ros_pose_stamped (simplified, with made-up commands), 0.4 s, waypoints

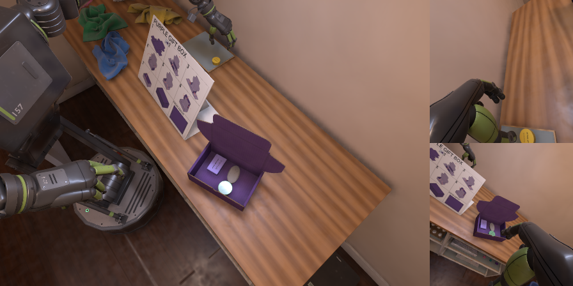R 407 -170 1161, 1 1 -100, 60 80 2, 96, tips 15 -12 123, 24 105 124, 6 106 125, -10 40 66, -22 39 59. L 451 600 912, 0 4 -100, -100 4 0, 62, tips 15 -8 125, 24 -85 125, 7 -86 126, -10 -40 66, -22 -39 59. Base. Camera 700 -228 1666, -14 43 -89, 95 32 0
right_pose: {position: {x: 0.4073, y: -0.1700, z: 1.1605}, orientation: {x: 0.314, y: 0.949, z: 0.008, w: 0.004}}
right_gripper: {position: 0.0960}
right_thumb: {thumb_x: 0.0149, thumb_y: -0.0120, thumb_z: 0.1230}
right_index: {index_x: 0.0239, index_y: 0.1053, index_z: 0.1245}
right_middle: {middle_x: 0.0061, middle_y: 0.1062, middle_z: 0.1254}
right_ring: {ring_x: -0.0099, ring_y: 0.0403, ring_z: 0.0661}
right_little: {little_x: -0.0215, little_y: 0.0393, little_z: 0.0595}
left_pose: {position: {x: 0.4506, y: 0.6005, z: 0.9118}, orientation: {x: -0.694, y: 0.720, z: 0.015, w: 0.014}}
left_gripper: {position: 0.0620}
left_thumb: {thumb_x: 0.0153, thumb_y: -0.0083, thumb_z: 0.1246}
left_index: {index_x: 0.0241, index_y: -0.0850, index_z: 0.1253}
left_middle: {middle_x: 0.0067, middle_y: -0.0856, middle_z: 0.1257}
left_ring: {ring_x: -0.0097, ring_y: -0.0404, ring_z: 0.0658}
left_little: {little_x: -0.0217, little_y: -0.0395, little_z: 0.0592}
base: {forward: 0.0000, left: 0.0000, turn_left: 0.000}

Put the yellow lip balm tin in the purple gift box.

right_pose: {position: {x: 0.4075, y: -0.1702, z: 1.1604}, orientation: {x: 0.314, y: 0.949, z: 0.009, w: 0.003}}
right_thumb: {thumb_x: 0.0146, thumb_y: -0.0119, thumb_z: 0.1228}
right_index: {index_x: 0.0240, index_y: 0.1057, index_z: 0.1243}
right_middle: {middle_x: 0.0062, middle_y: 0.1064, middle_z: 0.1253}
right_little: {little_x: -0.0213, little_y: 0.0395, little_z: 0.0595}
left_pose: {position: {x: 0.4245, y: 0.6228, z: 0.8500}, orientation: {x: -0.710, y: 0.704, z: 0.020, w: 0.019}}
left_gripper: {position: 0.0617}
left_thumb: {thumb_x: 0.0153, thumb_y: -0.0094, thumb_z: 0.1246}
left_index: {index_x: 0.0240, index_y: -0.0840, index_z: 0.1253}
left_middle: {middle_x: 0.0067, middle_y: -0.0845, middle_z: 0.1257}
left_ring: {ring_x: -0.0097, ring_y: -0.0404, ring_z: 0.0660}
left_little: {little_x: -0.0216, little_y: -0.0395, little_z: 0.0592}
base: {forward: 0.0000, left: -0.0002, turn_left: 0.000}
